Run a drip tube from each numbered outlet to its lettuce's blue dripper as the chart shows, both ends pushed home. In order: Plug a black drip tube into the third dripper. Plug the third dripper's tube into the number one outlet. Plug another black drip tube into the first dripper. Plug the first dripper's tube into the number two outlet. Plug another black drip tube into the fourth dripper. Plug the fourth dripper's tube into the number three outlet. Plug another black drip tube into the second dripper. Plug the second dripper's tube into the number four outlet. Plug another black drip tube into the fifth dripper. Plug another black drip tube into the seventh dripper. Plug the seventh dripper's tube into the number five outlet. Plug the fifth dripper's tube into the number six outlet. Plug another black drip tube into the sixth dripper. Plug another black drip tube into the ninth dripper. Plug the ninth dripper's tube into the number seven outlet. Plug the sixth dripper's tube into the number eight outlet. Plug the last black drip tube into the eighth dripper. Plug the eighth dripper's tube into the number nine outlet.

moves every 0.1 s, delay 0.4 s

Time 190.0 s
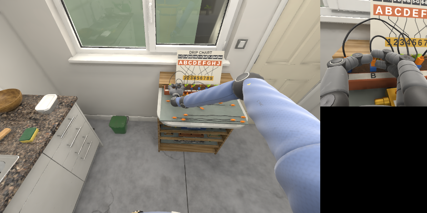C547 R540694500513517598599500487000t500486658i515503659m485514660e595593367

hold
hold
hold
hold
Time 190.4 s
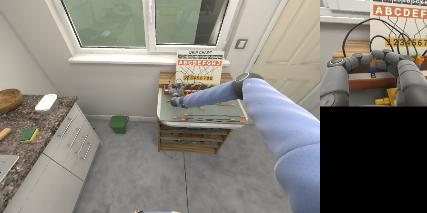C547 R540694500513516598599500486000t500486658i515503659m485514660e595593367

hold
hold
hold
hold
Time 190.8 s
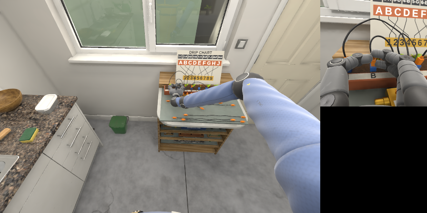C547 R540694500513516598599500486000t500486658i515503659m485514660e595593367

hold
hold
hold
Rt500516489i500490493m500485492
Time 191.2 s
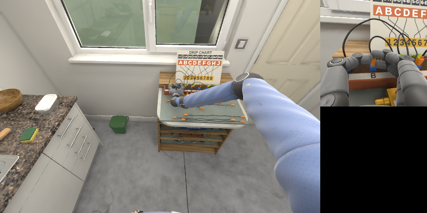C547 R540694500513516598599500486000t500486658i515503659m485514660e595593367

Rt500503496i500505498m500497496
Rt500493500i500516501m500506500
Rt500491500i500517501m500507500
Rt500491501i500515502m500507500
